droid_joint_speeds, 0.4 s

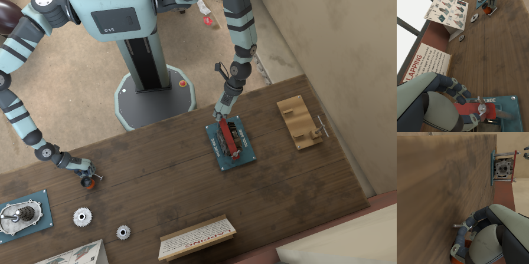R joints 91 42 39 76 -9 -23 -144, 581 -219 10, 56 7 -83, -12 99 0, 0, tips 14 33 90, 17 42 91, 6 37 57, -8 35 51. L joints 153 28 -27 119 -26 -11 -67, 440 325 180, 0 1 -100, -80 60 1, 25, tips 12 -20 104, 20 -59 105, 5 -58 105, -9 -34 55. Torso joints 805. Base. Camera 879 213 1335, -31 2 -95, 12 99 -2

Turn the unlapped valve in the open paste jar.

[-0.05, -0.04, 0.00, -0.05, -0.02, 0.00, -0.01, 1.00, 0.000, 0.000, 0.000, 0.000, 0.000, 0.000, 0.000, 0.000, 0.000, 0.000, 0.000, 0.000, 0.00, 0.00, 0.00, 0.00, 0.00, 0.00, 0.00, 0.69, 0.000, 0.000, 0.000, 0.000, 0.000, 0.000, 0.000, 0.000, 0.000, 0.000, 0.000, 0.000, 0.000, 0.000, 0.000, 0.000]
